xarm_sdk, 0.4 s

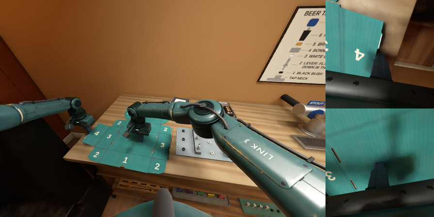R 500 121 15, 1 2 -100, 21 98 2, 0. L 552 436 16, 2 -1 -100, 18 98 -1, 0. Base. Camera 114 0 513, 81 0 -59, 0 -100 0
right.set_servo_cartesian([499.8, 121.2, 14.8, 179.0, 0.3, 167.6])
right.set_gripper_position(0)
left.set_servo_cartesian([551.9, 436.5, 16.5, -179.5, 1.2, 169.8])
left.set_gripper_position(0)
base.move(0.0, 0.0, 0.0)

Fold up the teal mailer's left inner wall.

right.set_servo_cartesian([499.9, 120.1, 0.8, 179.1, 0.3, 167.6])
right.set_gripper_position(2)
left.set_servo_cartesian([549.2, 420.6, 44.3, -179.5, 1.1, 169.8])
